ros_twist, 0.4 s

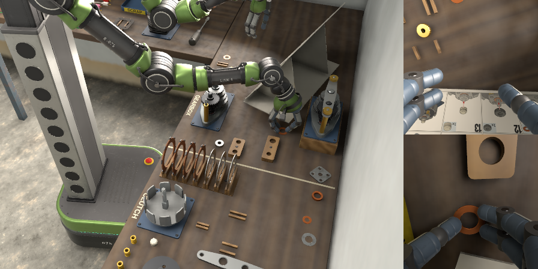R 727 -161 839, -1 0 -100, -98 18 1, 17, tips 0 -18 145, 12 16 147, -12 16 147. L 632 218 981, 0 0 -100, 58 82 0, 57, tips 0 38 146, 12 -37 146, -12 -37 146. Base. Camera 548 -1189 1863, -7 69 -72, 100 9 -1

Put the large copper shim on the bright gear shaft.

right_twist: {linear: {x: -0.006, y: 0.002, z: 0.163}, angular: {x: 0.00, y: 0.00, z: 0.00}}
right_gripper: {position: 0.002}
right_thumb: {thumb_x: 0.000, thumb_y: 0.000, thumb_z: 0.000}
right_index: {index_x: 0.000, index_y: 0.000, index_z: 0.000}
right_middle: {middle_x: 0.000, middle_y: 0.000, middle_z: 0.000}
left_twist: {linear: {x: 0.000, y: 0.000, z: 0.000}, angular: {x: 0.00, y: 0.00, z: 0.00}}
left_gripper: {position: 0.057}
left_thumb: {thumb_x: 0.000, thumb_y: 0.000, thumb_z: 0.000}
left_index: {index_x: 0.000, index_y: 0.000, index_z: 0.000}
left_middle: {middle_x: 0.000, middle_y: 0.000, middle_z: 0.000}
cmd_vel: {linear: {x: 0.000, y: 0.000}, angular: {z: 0.000}}
